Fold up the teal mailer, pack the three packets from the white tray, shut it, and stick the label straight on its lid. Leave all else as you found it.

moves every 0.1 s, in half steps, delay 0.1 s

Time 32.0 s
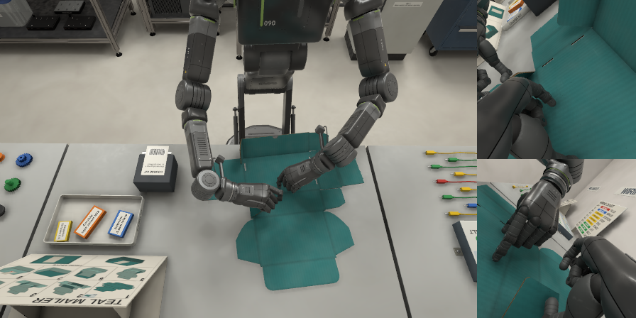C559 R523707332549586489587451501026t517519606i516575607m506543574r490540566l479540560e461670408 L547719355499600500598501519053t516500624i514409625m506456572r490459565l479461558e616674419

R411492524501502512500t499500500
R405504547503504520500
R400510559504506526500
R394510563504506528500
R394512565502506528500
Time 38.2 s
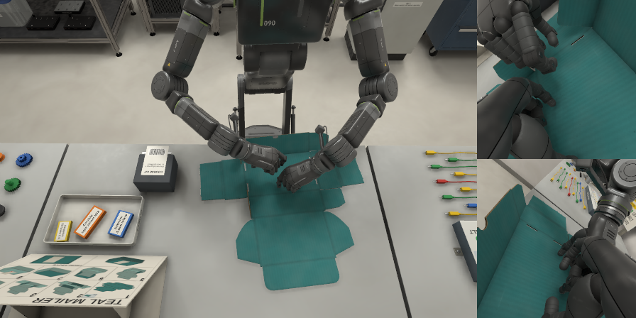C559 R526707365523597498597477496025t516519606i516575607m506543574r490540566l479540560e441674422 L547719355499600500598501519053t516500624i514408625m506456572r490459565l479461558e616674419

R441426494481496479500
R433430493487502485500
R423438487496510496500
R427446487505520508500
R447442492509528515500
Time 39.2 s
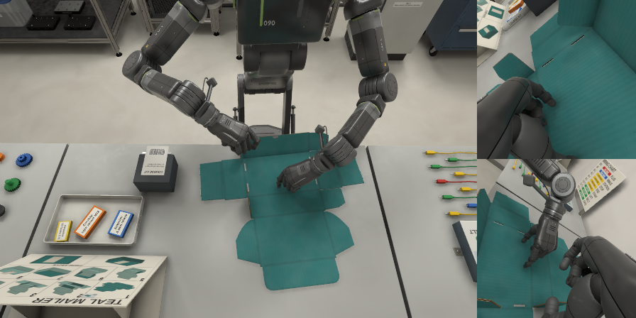C559 R504676363515598487593482467025t516519606i516575607m506543574r490540566l479540560e423659426 L547719355499600500598501519053t515500624i514409625m506456572r490459565l479461558e616674419

hold
hold
R476532496500494502500
R449564489500488502500
R427590485500484504500
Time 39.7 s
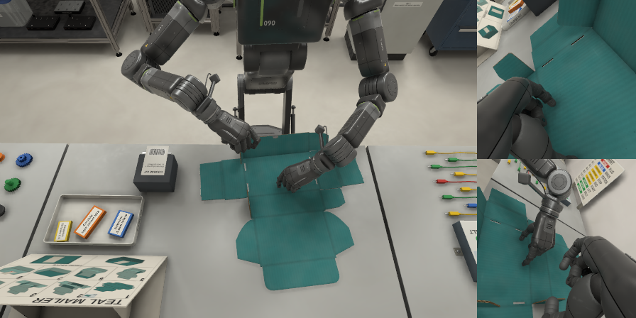C559 R501680363513598488593484468025t516519606i516575607m506543574r490540566l479540560e421660429 L547719355499600500598501519053t515500624i514409625m506456572r490459565l479461558e616674419

R421598485498482504500
R415604484498480504500
R415604484498480504500
R419600485498482504500
R429596487498484504500
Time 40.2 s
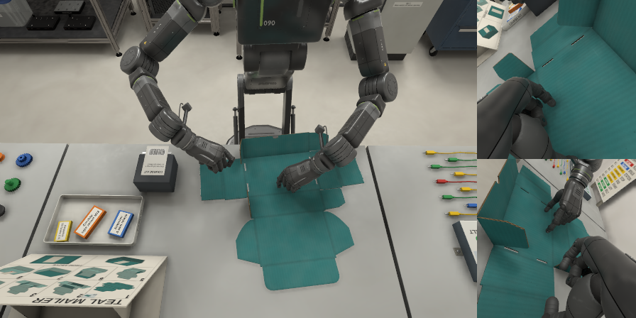C559 R480704359513599489598486484025t516519606i516575607m506543574r490540566l479540560e419663435 L547719355499600499598501519053t515500624i514409625m506456572r490459565l479461558e616674419

R451582491498488504500
R478564494498492504500
R496548498
R508538499
R514522501
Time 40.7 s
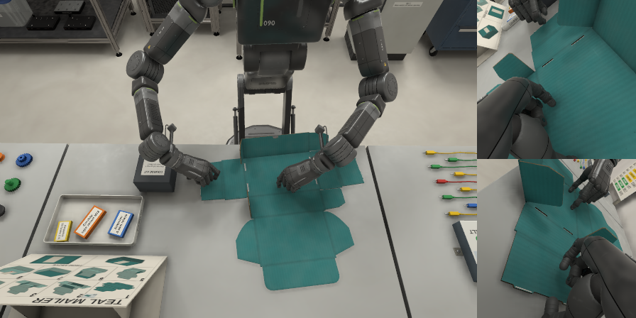C559 R472722358511599489599488491025t516519606i516575607m506543574r490540566l479540560e423667435 L547719355499600500598501519053t515500624i514409625m506456572r490459565l479461558e616674419

R518508501
R514500499
Rt501499500
Rt501500500
R506500500
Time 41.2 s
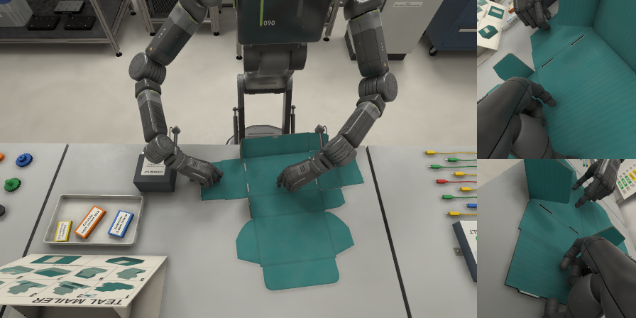C559 R474724358511599488599488491027t516518606i516575607m506543574r490540566l479540560e424668435 L547719355499600499598501519053t515501624i514409625m506456572r490459565l479461558e616674419

R506500500
Rt501501500
R506500502
R508496503
R508486503t500501500
R508476501499500492500
R506470500499498480500
R506468502498496470500t501502499
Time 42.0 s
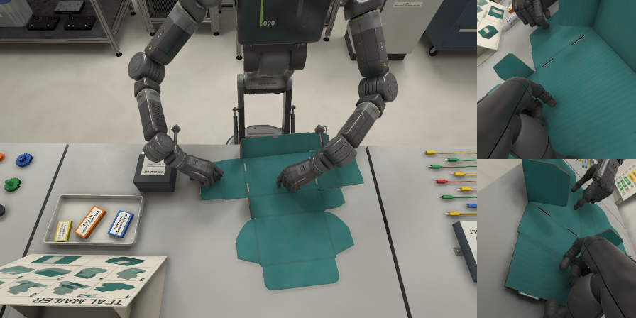C559 R474721359514598488599485492027t516517607i516575607m506543574r490540566l479540560e423668436 L547719355499600500598501519053t515501624i514409625m506456572r490459565l479461558e616674419

R506466502497496462500
R506462502497496456500t501503499e505510510
R506460502495496454500t502503499
R508458501495494454500
R512454503497494454500
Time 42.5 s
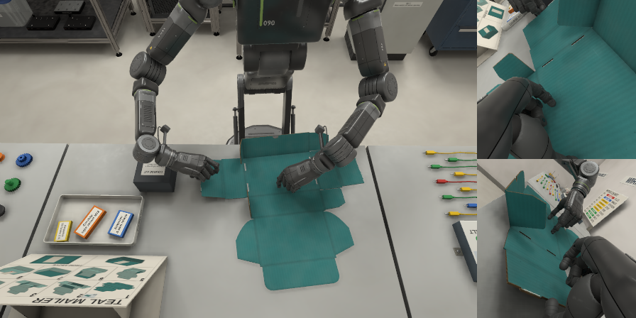C559 R476711359546588486588453496026t516518606i516575607m506543574r490540566l479540560e424671438 L547719355499600500598501519053t515501624i514409625m506456572r490459565l479461558e616674419

R518448503497496456500
R524444504497496462500
R532444504498496470500
R536446504499498480500
R542448505499500488500
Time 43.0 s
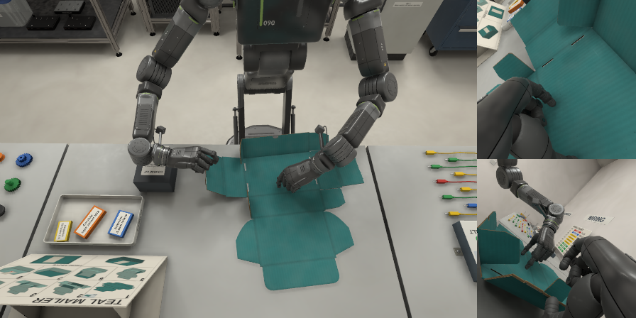C559 R481698360571569486570428500025t517519606i516575607m506543574r490540566l479540560e428674438 L547719355499600500598501519053t515501624i514409625m506456572r490459565l479461558e616674419

R546450505t501500500e494500506
R552454504e494498502
R559458506e498500500
R559466506500498500500t500500501e504502498
R552478504502498502500t499500501
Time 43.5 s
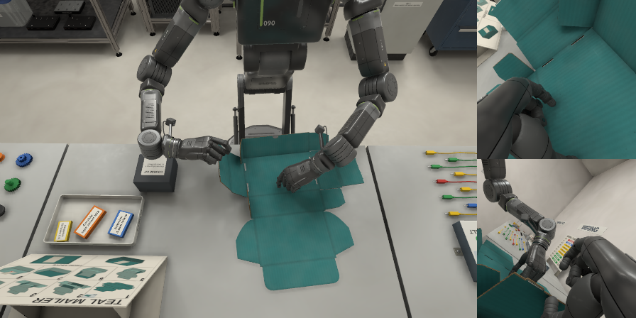C559 R493687362573567486567426501025t517519606i516575607m506543574r490540566l479540560e427674439 L547719355499600500598501519053t515500624i514409625m506456572r490459565l479461558e616674419

R548490501504498506500
R554496500507496510500
R558504502505496518500
R556514502504498526500
R550522503504502534500
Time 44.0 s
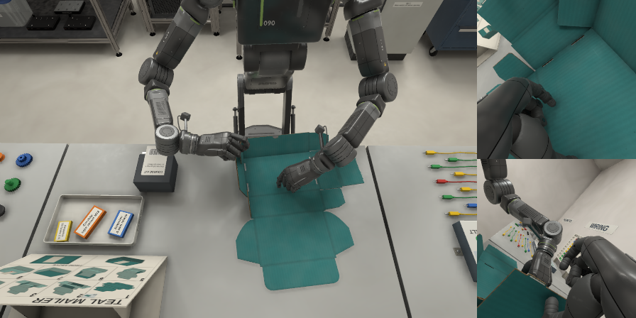C559 R506686363567574491574433500025t516519607i516575607m506543574r490540566l479540560e429673434 L547719355499600500598501519053t515500624i514409625m506456572r490459565l479461558e616674419

R546524501505502538500
R544524503504500536500t500499500
R544522503504500528500
R544528503505500522500m500500501
R546532501509500515500m501499501
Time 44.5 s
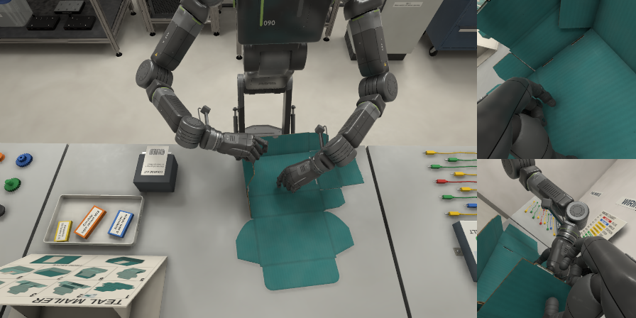C559 R517691364544590493590456498027t516518606i516575607m506545574r490540566l479540560e431669426 L547719355499600499598501519053t515500624i514409625m506456572r490459565l479461558e616674419

R546536501511500513500e526500472
R540534501509500513500
R530538502505500516500
R524544502503500518500m500499500
R518548501501500518500
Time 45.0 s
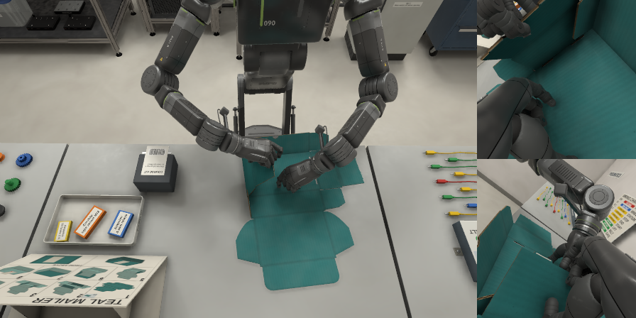C559 R525700365532595499595468496026t516518606i516575607m507544575r490540566l479540560e438670420 L547719355499600500598501519053t515500624i514409625m506456572r490459565l479461558e616674419

R510552499501500518500
R502548500501500514500t500499501
R500540498501500508500t500498501i500498499m499501500
R488518497498498496500t501502501i501491497m500501498r500500498l500500498
R468486494491496485500t502506500i502485495m500500497r500500497
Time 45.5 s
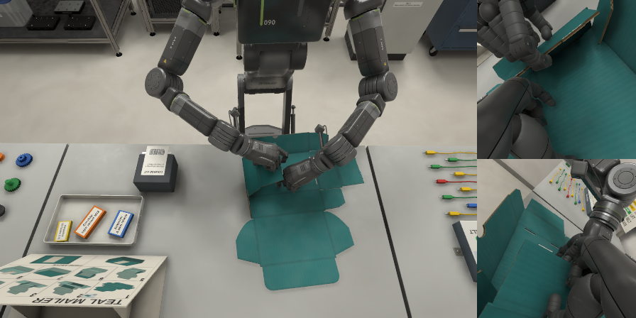C559 R527705366520598498598480496024t515524604i515582609m506543574r490540566l479540560e440669418 L547719355500600499598501519052t514499624i513408625m506456572r490459565l479461558e616674419

R447458494486496477500i502486495m500500497r500500497l501500497
R437436492482496475500t500500501i501491498m500500497r500500497
R429432493487500481500t499490502i499502501m500500503r500500502l500500502
R421436489493510492500t499490502i499504501m499502505r500500502l500500502
R429436491502520506500m499502506r500500502
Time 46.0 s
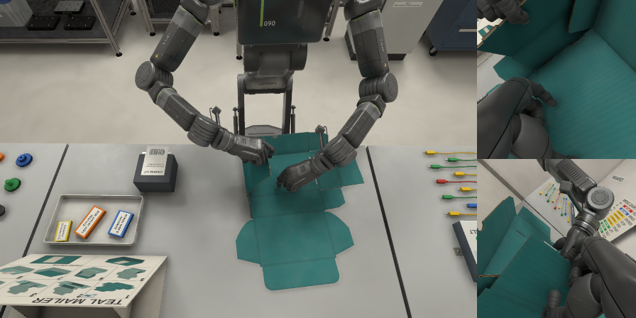C559 R514694364534593488594466500021t516523606i516575609m507542571r490540564l479539558e427666427 L547719355499600500598501519053t516501624i514409625m506456572r490459565l479461558e616674419

R447438494509530515500r500500501l500500501
R472434498511536519500i500500499m500500501
R490432503511540521500m500500499
R500444504509534517500i500499500
R504470502505520510500
